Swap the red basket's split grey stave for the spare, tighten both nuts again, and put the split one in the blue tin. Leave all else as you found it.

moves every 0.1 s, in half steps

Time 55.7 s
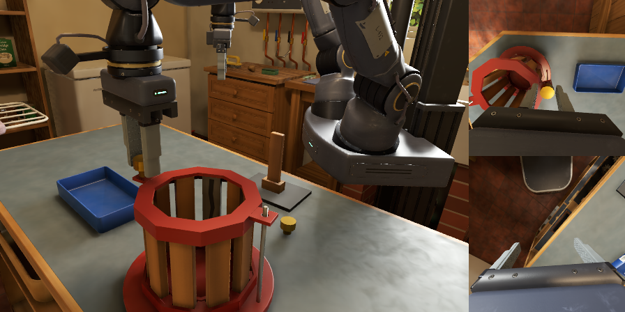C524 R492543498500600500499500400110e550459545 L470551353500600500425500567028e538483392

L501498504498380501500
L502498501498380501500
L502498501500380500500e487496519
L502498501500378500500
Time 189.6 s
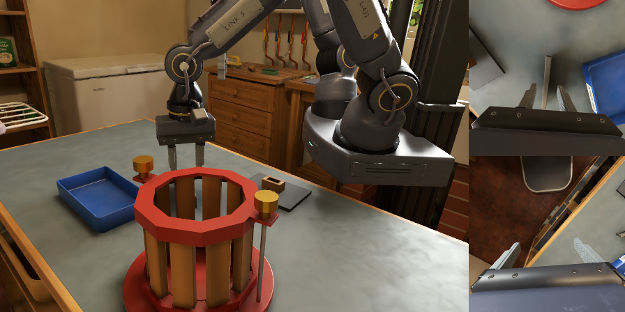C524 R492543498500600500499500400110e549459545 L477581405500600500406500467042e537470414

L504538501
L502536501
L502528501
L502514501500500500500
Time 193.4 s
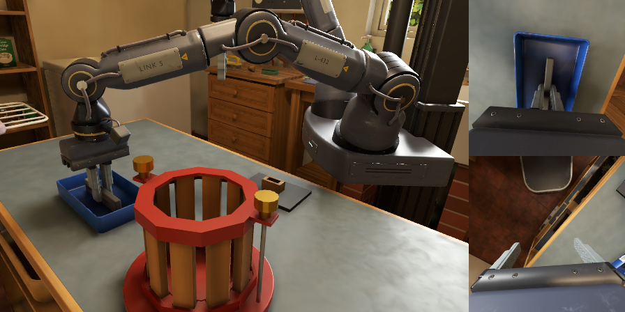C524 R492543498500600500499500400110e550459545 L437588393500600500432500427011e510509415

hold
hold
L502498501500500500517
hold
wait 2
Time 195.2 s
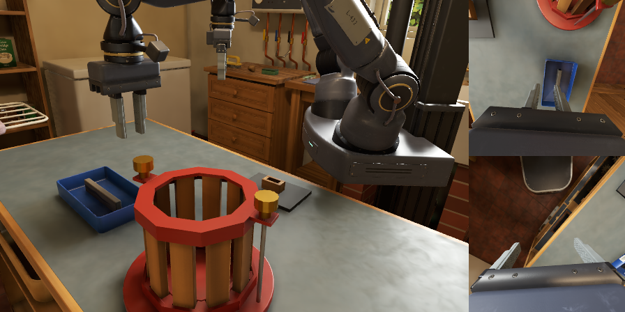C524 R492543498500600500499500400110e550459545 L456550393499600500432500426028e528478416

L579412499
L561432500
L542456500
L521478500
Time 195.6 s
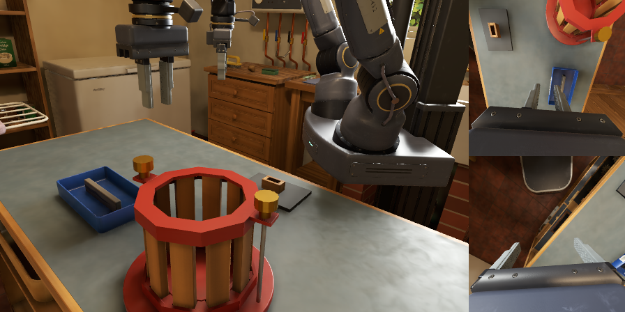C524 R492543498500600500499500400110e549459545 L468538393500600500432500426028e541466416

L508492500
hold
L502498501
hold
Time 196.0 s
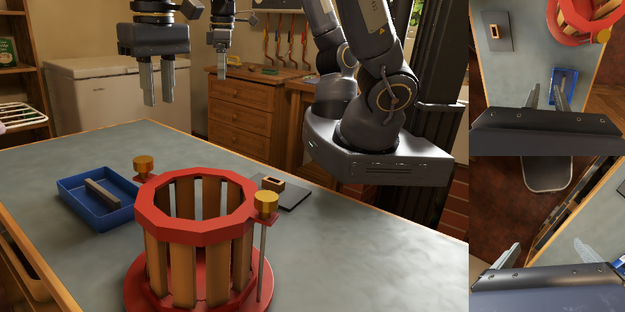C524 R492543498500600500499500400110e549459545 L468538392500600500433500426028e542466415

hold
hold
hold
hold
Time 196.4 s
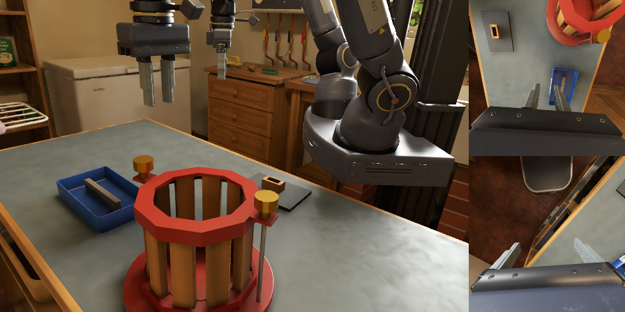C524 R492543498500600500499500400110e549459545 L468538392500600500433500426028e542466415

done
